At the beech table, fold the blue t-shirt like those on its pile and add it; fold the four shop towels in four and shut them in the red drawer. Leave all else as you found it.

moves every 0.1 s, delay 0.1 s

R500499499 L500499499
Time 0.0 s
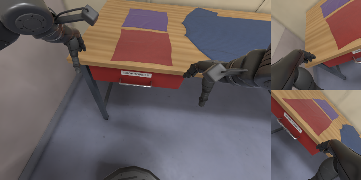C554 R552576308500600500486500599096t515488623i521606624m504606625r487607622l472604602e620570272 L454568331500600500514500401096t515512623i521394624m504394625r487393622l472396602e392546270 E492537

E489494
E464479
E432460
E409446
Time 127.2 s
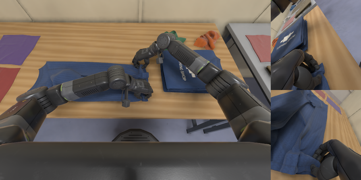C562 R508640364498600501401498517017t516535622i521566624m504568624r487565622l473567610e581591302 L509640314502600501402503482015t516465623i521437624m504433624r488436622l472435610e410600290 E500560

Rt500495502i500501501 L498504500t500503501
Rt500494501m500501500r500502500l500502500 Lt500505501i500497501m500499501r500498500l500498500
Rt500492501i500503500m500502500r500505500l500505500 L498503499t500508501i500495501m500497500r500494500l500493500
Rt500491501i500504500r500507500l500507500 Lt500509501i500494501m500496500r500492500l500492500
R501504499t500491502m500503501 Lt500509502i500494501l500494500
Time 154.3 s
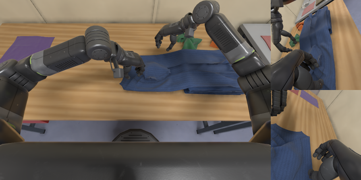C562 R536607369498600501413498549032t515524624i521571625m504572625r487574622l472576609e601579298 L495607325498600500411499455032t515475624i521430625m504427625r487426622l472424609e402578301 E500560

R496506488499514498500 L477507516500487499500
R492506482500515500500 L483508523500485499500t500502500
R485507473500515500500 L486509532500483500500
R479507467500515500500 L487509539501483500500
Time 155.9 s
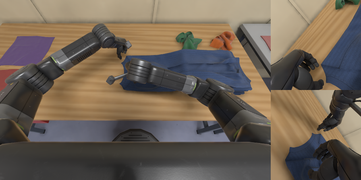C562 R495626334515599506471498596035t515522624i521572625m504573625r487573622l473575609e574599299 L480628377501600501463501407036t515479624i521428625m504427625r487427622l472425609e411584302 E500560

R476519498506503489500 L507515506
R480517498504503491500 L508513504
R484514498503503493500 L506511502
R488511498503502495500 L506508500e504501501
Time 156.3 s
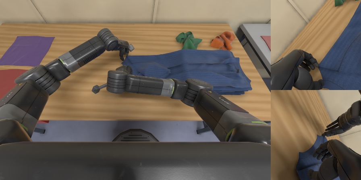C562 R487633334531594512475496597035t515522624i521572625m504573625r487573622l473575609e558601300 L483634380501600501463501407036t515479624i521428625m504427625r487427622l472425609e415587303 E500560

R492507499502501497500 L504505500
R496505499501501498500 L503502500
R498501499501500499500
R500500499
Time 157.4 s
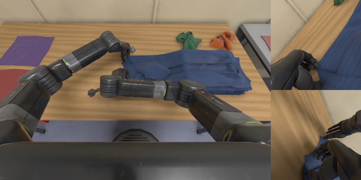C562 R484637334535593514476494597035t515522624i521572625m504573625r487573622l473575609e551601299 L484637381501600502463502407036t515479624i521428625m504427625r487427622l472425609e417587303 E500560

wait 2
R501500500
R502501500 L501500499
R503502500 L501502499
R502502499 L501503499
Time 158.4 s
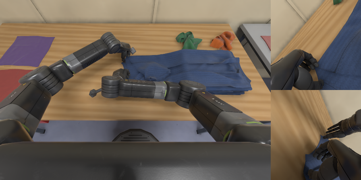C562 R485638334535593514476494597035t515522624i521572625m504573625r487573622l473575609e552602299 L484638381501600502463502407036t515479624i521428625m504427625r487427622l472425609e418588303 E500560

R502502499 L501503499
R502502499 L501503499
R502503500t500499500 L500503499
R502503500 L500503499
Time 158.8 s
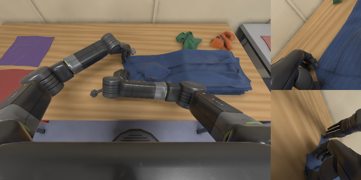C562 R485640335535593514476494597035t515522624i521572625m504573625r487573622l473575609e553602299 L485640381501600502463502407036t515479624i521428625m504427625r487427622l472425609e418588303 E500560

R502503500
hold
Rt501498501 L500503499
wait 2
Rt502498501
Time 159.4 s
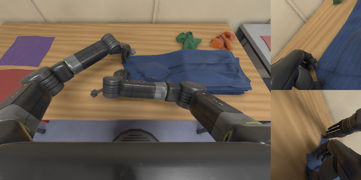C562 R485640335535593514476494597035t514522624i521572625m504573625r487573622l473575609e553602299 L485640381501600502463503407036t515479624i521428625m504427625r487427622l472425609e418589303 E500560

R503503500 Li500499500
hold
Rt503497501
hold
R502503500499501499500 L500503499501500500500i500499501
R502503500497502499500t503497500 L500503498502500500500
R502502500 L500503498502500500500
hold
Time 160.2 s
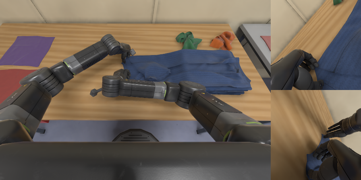C562 R485640335536593512477496597035t514522625i521572625m504573625r487573622l473575609e552602299 L485640381502600504463504407036t515479624i521428625m504427625r487427622l472425609e417589303 E500560

Rt503496500 Lt500500501
R502502500t502500500i500498500m500498500r500498500l500498500 Lt500498501i500501500m500502500r500502500l500502500
Rt501506499i500497499r500493500l500493500 Lt501494499i500504499r500507500l500507500
R502503501t501514498i500493499m500496499 L499503498t501486497i500509498m500504499r500507500l500507500
R501502501500500500500t502522495i500490498m500495498 L499503498t502478494i500513497m500506498r500506500l500506500
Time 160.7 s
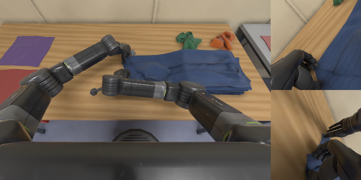C562 R485640335536593511477497597034t515522624i521570625m504571625r487571622l473573609e552602299 L485640381502600505463505407034t514478625i521429625m504429625r487429622l472427609e417589303 E500560

R501502502t503520495i500489498m500494498r500498500l500498500 L499502498t502480494i500511497m500506498
R501502501t502514496i500490498m500494499r500497500l500497500 L499502498t501486495i500509498m500505499r500503500l500503500
R502502500t501508498i500491498m500495500r500496500l500496500 L499501497t501493498i500506499m500504500r500504500l500504500
R501502500i500493499m500496500r500496500l500496500 L499501496m500503500
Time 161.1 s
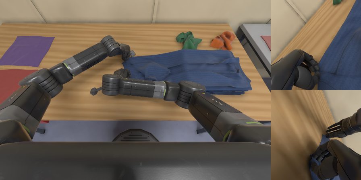C562 R485640336536593511477497597004t517544619i521561623m504565623r487566622l473568609e552602299 L484640380502600505463505407002t517456618i521442622m504435623r487435622l472434609e417590302 E500560

R501502500t500505498i500492498m500496499r500496500l500496500 Lt500500501m500503500r500504500l500503500
R501502501t500506497i500492498m500496499r500496500l500496500 L499502497t498514506i500495503m500500502r500499500l501499500
Rt500507498i500492498 Lt499509504i500496502m500498501r500502500l501502500
R501503501t501508497l500498500 L499503497t499510504i500495502m500499501r500500499l501500500
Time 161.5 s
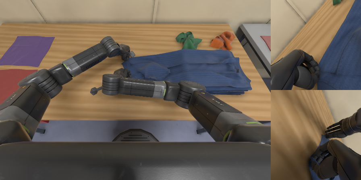C562 R485641337536593511477497597001t517544620i521560624m504560623r487560622l473562609e552602299 L484640380502600505463505407001t516457620i521443623m504439624r487439622l472437609e416590302 E500560

R501503502i500492498m500498500r500498500l500498500 L499504497t500501501i500497501r500503500l500503500
Rt501509497i500491498m500497500 Lt501492498i500502500m500503500r500503500l500503500
R501503502 L499504497t502484494i500506498m500505498
R501503503t501511496i500491497r500498500l500498500 Lt502483493i500508497m500506498
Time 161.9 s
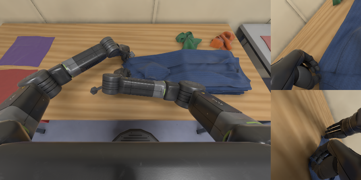C562 R485640337536593511477497597000t517543620i521558624m504559624r487558622l472560609e552602300 L484640379502600505463506407006t516461623i521441624m504438625r487441622l473439609e415590302 E500560

R501503503t501512495i500491497m500497499r500498500l500498500 L499503497i499507498r500501500l500501500
R501502503t501513495 L499503497t501492497i499507498
R500500500500500500500l500499500 L500500500500500500500t499512505i500496502m500498502r500503500l500502500
Rr500499500 L500500501t499508505i500500502m500500503r500506500l500505500
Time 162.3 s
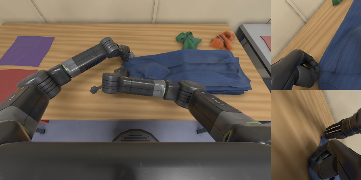C562 R485640338536593511477497597000t517543621i521558624m504557623r487556622l472558609e551602300 L484640378502600505463506407000t516452619i521443624m504444623r487443622l473441609e415590301 E500560

Ri499490496m501497499l500499500 Lt499506504i500501501m500501502l500505500
Ri499489496 Lt500499501i500502501m500504500r500506500l500505500
R501500500 Lt500496501i500503501m500505500r500505500l500505500
Rr500499500 Lt500495500m500505500l500505500
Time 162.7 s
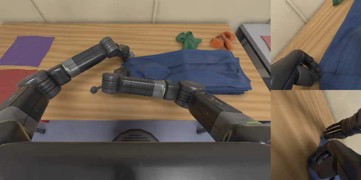C562 R485640338536593511477497597000t517543621i521559625m504557624r487555622l472557609e551602299 L484640379502600506463506407000t515459624i521445625m504444625r487449622l472446609e415590301 E500560

Rt501513495 Lt500495500i500505500m500505500
Li500507499m500505500
Lm500503500
Rl500499500 Lt501486496i499509497m500505498
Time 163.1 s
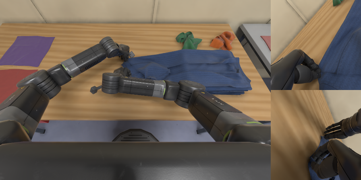C562 R485640338536593511477497597000t517543621i521559625m504557624r488554622l472557609e552602299 L484640379502600506463506407000t515457626i521447626m504449626r487453622l472451609e415590301 E500560

Rm500496499 L500501499t502477491i499513495m501507496
L500499499t503471488i498515494m501508496
L500495499499500501500t504473489
Rt501514495i500488496r500499500 L501492499498500501500t503482493i499510496m500504497r500498500l500497500
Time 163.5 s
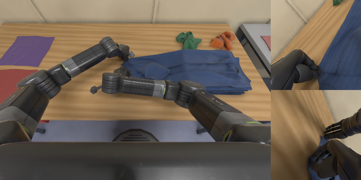C562 R485640338536593511477497597000t517543621i521559625m504556624r488554622l472556609e552602299 L484640379502600505463506407000t513455625i521449626m504451626r487453622l472451609e415590301 E500560

L501489500497500501500t504491497i504507498m500502498
R501500499 L501489500497500501500t503505499i503498500m500493500r500492500l500493500
Rt500514494i499487496m500496498l500499500 L501490500498500501500t502501499i501500500m500499500r500498500l500498500
Rm500495498r500499500 L502493499t502505499i501492501m500495500r500494500l500494500
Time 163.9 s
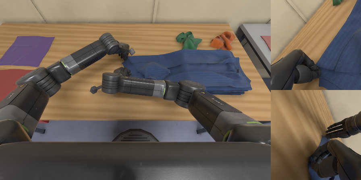C562 R485640338536593511477497597000t517544622i522559625m504557624r488553622l472556609e552602299 L484637378501600502463502407000t513457625i521450626m504449625r487450622l472448609e415588302 E500560

Ri499486495 L502494498t502500500i501495501m500499500r500498500l500498500
Rt500515493l500499500 L503494498t502505500i500496499m500493500r500493500l501494500
L502495498t501501500i500496499m500499500r500499500l500499500
L503496498t500506500i500489500m500494500r500494500l500494500
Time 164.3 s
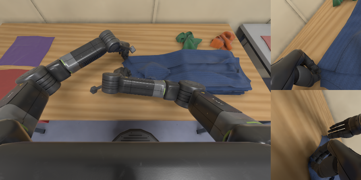C562 R485640338536593511477497597000t517543622i521559626m504556625r488552622l472555609e552602299 L484634378500600501463501407000t515461625i521448626m504445625r487444622l473443609e416587303 E500560

L503497498t500501500i500495501m500499500r500499500l500499500
L504497497t500506500i500493500m500494500r500494500l500493500
L504498497t500502500i500499500m500499500r500498500l500498500
Lt500507500i500494500m500493500r500493500l500493500
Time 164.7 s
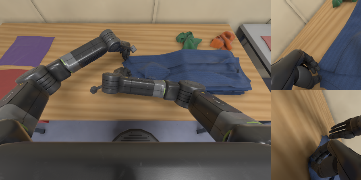C562 R485640338536593511477497597000t517543622i522559626m504556625r488552622l472554609e552602299 L485633378500600501463501407010t515465625i521440626m504440625r487440622l473439609e416587303 E500560

L502499498t500511500i500489500m500490500r500490500l500490500
Lt500514500i500487500m500486500r500487500l500489500
Ll500490500
Lm500495500
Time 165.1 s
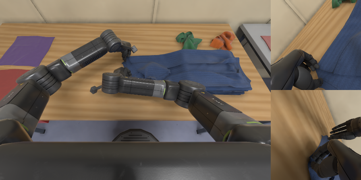C562 R485640338536593511477497597000t517543622i522559626m504556625r488552622l472554609e552602299 L486633377500600501463501407032t515476625i521430626m504430625r487429622l472428609e416587303 E500560

hold
hold
hold
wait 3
L502503499501495500500t500502500i500498500m500498500r500498500l500498500
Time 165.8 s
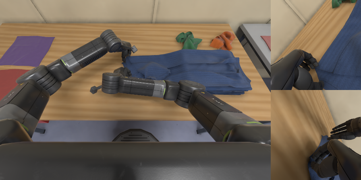C562 R485640338536593511477497597000t517543622i522559626m504556625r488552622l472554609e552602299 L486633377500600501463501407042t515482625i521425626m504425625r487425622l472422609e416587303 E500560

L503506499501490500500t500501500m500499500l500499500
L504509498501488500500t500504500i500496500m500496500r500496500l500496500
L504508499502489500500
L503505499501492500500
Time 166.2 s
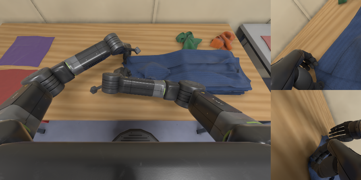C562 R485640338536593511477497597000t517543622i522559626m504556625r488552622l472554609e552602299 L487636377500600502475502403047t515484625i521422626m504422625r487422622l472419610e418589303 E500560

hold
hold
L501499499
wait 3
L501500499
L501502499
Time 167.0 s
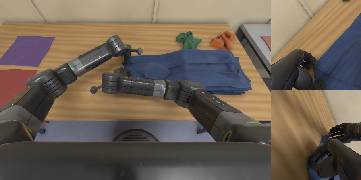C562 R485640338536593511477497597000t517543622i522559626m504556625r488552622l472554609e552602299 L487637377500600503480503402050t514486625i521421626m504420625r487420622l472418610e420591302 E500560

L500503499
L500503499
L500503500
L501503500
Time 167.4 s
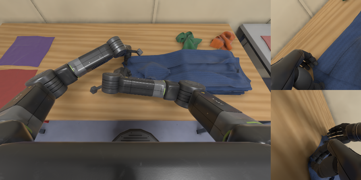C562 R485640338536593511477497597000t517543622i522559626m504556625r488552622l472554609e552602299 L487639377500600503480503402050t514486625i521421626m504420625r487420622l472418610e420591302 E500560

L501503499
L501503499
L500504499
hold
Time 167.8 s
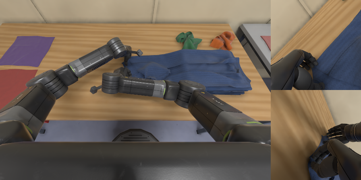C562 R485640338536593512477497597000t517543622i522559626m504556625r488552622l472554609e552602299 L487640377500600503480503402050t514486625i521421626m504420625r487420622l472418610e420592302 E500560

Li501499500
hold
Li501498500
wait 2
Lt501496500i500501500m500501500r500505500l500504500
L500503498t501489499i500505500m500503500r500506500l500506500
L500504497t501482497i500509499m500505499l500506500
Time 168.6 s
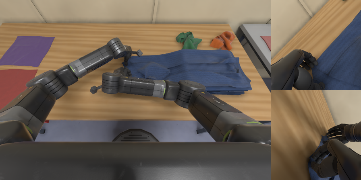C562 R485640338536593512477497597000t517543622i522559626m504556625r488552622l472554609e552602300 L487640377501600504480504402050t515486625i521421625m504421625r487421622l472419610e420592302 E500560

Lt502477495i500513498m500507498r500504500l500505500
Lt501481495i500513498m500508498r500504500l500505500
L499503497t501490498i500510499r500505500l500505500
L499503496t500496499i500507499m500505500r500506500l500506500
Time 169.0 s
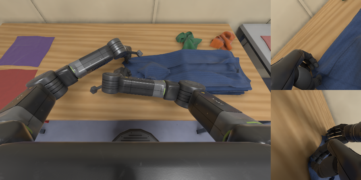C562 R485640338536593512477497597000t517543622i522559626m504556625r488552622l472554609e551602299 L487640377501600504480504402018t516463620i521432624m504428624r487428622l472426610e420592302 E500560

L499504496t500502502i500504500m500503501r500506500l500505500
Lr500505500l500505500
L499504496t499505502i500501501m500501501r500504500
Lt499501500i500503500m500502500r500503500l500503500
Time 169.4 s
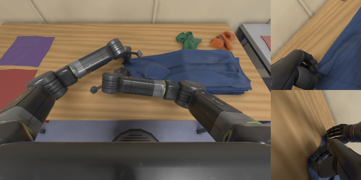C562 R485640338536593512477497597000t517543622i522559626m504556625r488552622l472554609e551602299 L487640377501600504480504402012t517462621i521436624m504433624r487435622l472433610e420593302 E500560

L499505496t499501500i500503500m500502500r500503500l500503500
L499505496t500495499i500506499m500503500
Lt501491498i500507499m500504500
L499505496499500501500t501488496i499508498m500504499
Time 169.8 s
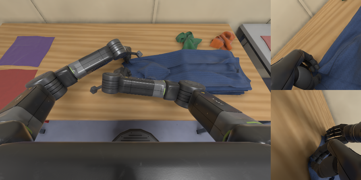C562 R485640338536593512477497597000t517543622i522559626m504556625r488552622l472554609e551602299 L487640376501600504480504402011t516463621i521437624m504435624r487439622l472437610e419593301 E500560

L499504496t501490496i499508498m500504499r500502500l500502500
L499504495t501492497i500508498m500504499r500503500l500503500
Li500508498
L498505496t501492497i500508498m500503500
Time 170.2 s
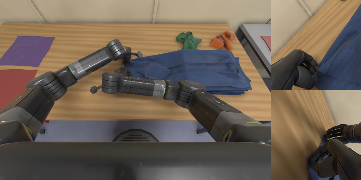C562 R485640338536593512477497597000t517543622i522559626m504556625r488552622l472554609e551602299 L487640375501600504480504402000t516456620i521441624m504440623r487440622l472438610e419593301 E500560

Lt501491497i499509498m500503500r500502500l501502500
L499505496
L499505496t501490496i500510497m500504499r500502500l500502500
L498505496t501489496i500511497m500504499r500502500l500502500
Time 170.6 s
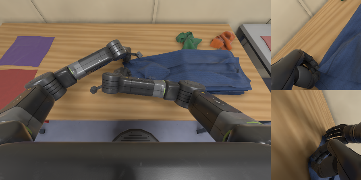C562 R485640338536593512477497597000t517543622i522559626m504556625r488552622l472554609e551602300 L487640375501600504480504402000t517456621i520441625m504441624r487443622l473441610e419593301 E500560

L498505496m500504499
L499505496r500502500l500502500
L499505496t501488495i499512496m500505499r500502500
Ll500502500
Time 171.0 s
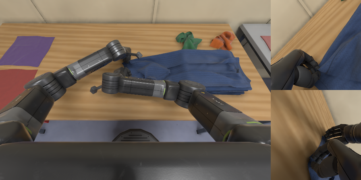C562 R485640338536593512477497597000t517543622i522559626m504556625r488552622l472554609e551602299 L487640374501600504480504402000t517456621i521441625m504442624r487445622l472443610e418593301 E500560

hold
Lt501487495i500513496m501505498r500501500
hold
Lt501486494l500501500
Li499514495m500505498r500501500
Ll500501500
L500504498r500501500
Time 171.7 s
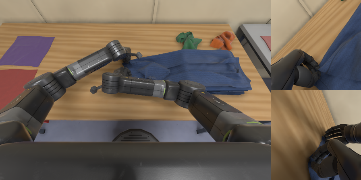C562 R485640338536593512477497597000t517543622i522559626m504556625r488552622l472554609e552602300 L487640374501600504480504402000t517456622i521442626m504445624r487448622l472446610e418593301 E500560

R501498499500500501500 L500500498499501501500
R501494499500500502500 L500496498499501502500t501485494
R502489498500500505500t500512495i499488496 L501491499499502504500l500501500
R503485497500500507500t499506498i499491497m500498499 L502486500499504505500m500504498r500501500
R505482497500500508500t499503499i499493498 L504482501499505505500i499515495
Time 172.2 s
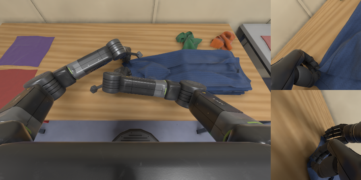C562 R485638337533594511478496597000t517543622i522559626m504556625r488552622l472554609e553602299 L487638374498600503479503402000t517456622i521441626m504445624r487448622l472446610e419592301 E500560

R506481497500500509500t499504499r500499500 L505481501499504506500m500505498
R507481497500500510500i499493498m500498500 L507481501500503508500t501485493
R509482498500500511500 L508482500500501509500t500484493r500501500l500501500
R511482498500500511500 L510483500500500509500i498515494
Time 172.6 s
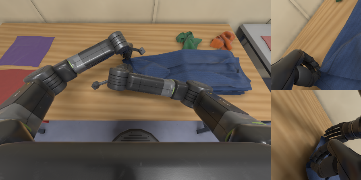C562 R486631336521597511478493597000t517542623i521558626m504556624r488552622l472554609e559602299 L488631374490599502473499404000t517456622i522442626m504446624r487449622l472447610e421588305 E500560

R513483498500500511500i500493498l500499500 L511483500500500509500
R514483498500500511500m500498499e526499496 L513483500500500510500m501505498
R516484499500500511500t500506498 L514484500500500510500
R516486499500500510500r500499500 L514486500500500508500
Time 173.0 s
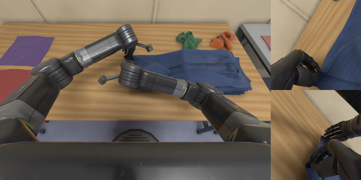C562 R490625336505599511479490597000t517542623i521558626m504555625r488551622l472553609e568603297 L492625375477597502473496404000t517456622i521442626m504446624r487450622l472448610e429583309 E500560

R514489499499500509500 L513488500500500507500
R510492499500500506500 L509492499500501505500
R506495499500500504500 L505494499500501503500
L502497499500500502500
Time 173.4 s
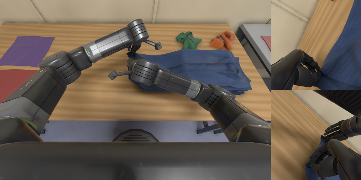C562 R495620336493599511481488597000t517542623i521557626m504555625r488551622l472553609e576603294 L496620375467594502473493404000t517456622i521442626m504446624r487450622l472448610e436579312 E500560

R501499499
hold
hold
hold
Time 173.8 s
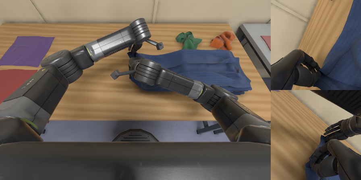C562 R496620336491599511481488597000t517542623i521557626m504555625r488550622l472553609e578603294 L497620375466594502474492404000t517456622i521442626m504446624r487450622l472448610e438578313 E500560

hold
R499499499
R498499499
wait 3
R502497499500500501500 L502497499
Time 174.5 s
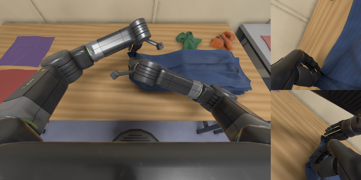C562 R496620336491599511481488597000t517542623i521557626m504555625r488550622l472553609e578603294 L497620375466594502474492404000t517456622i521442626m504446624r487450622l472448610e438578313 E500560

R505495499500500504500 L505496499500501502500
R510492499500500507500 L510492499500502504500
R515490499500500510500 L514490499499502506500
R518488499500500511500 L516488499499503507500
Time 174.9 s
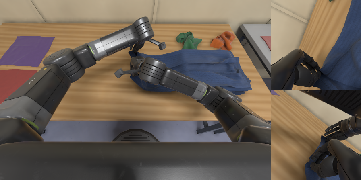C562 R498618336485598511482487597000t517542623i521557626m504555625r488550622l472553609e581603292 L499618375462593502472491404000t517456622i521442626m504446624r487450622l472448610e440577313 E500560

R519488499500500512500 L517489499499503507500
R518487499500500512500 L516488499499503507500e523484504
R517487499500500512500 L516488499499503507500e523480504
R517488499500500512500 L515487500500503507500e523477504
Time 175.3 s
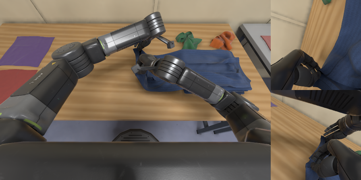C562 R505613336469594511484484597000t517542623i521557626m504555625r488550622l472553609e592603286 L506614375453588502470486406000t517456622i521442626m504446624r487450622l472448610e449572315 E500560

R516489499500500511500 L514489499500503507500e523478503
R512491498500500508500 L511491499500502505500e517482501
R507494499500500505500 L507494499500501503500e512487501
hold
